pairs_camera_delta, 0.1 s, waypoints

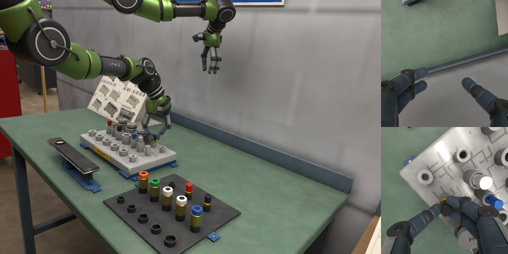R -129 30 1003, -15 94 31, -96 -6 -28, 6, tips 0 -12 145, 12 12 147, -12 12 146. L 74 -239 1132, -8 95 31, -39 -32 86, 53, tips 0 36 146, 12 -34 147, -12 -34 147. Base. Camera 440, 9 -94 -32

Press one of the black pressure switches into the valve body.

R: position x=-2 y=+10 z=+3 rotation rx=-0.1 ry=+0.0 rz=+0.1 grip=-6 thumb thumb_x=+0 thumb_y=+18 thumb_z=-9 index index_x=+0 index_y=-17 index_z=-7 middle middle_x=+0 middle_y=-15 middle_z=-7 | L: position x=+1 y=+1 z=+1 rotation rx=+0.0 ry=+0.1 rz=+0.1 grip=+2 thumb thumb_x=+0 thumb_y=+1 thumb_z=+0 index index_x=+0 index_y=+0 index_z=+0 middle middle_x=+0 middle_y=-1 middle_z=+0 | base forward=+0 left=+1 turn_left=+0.0
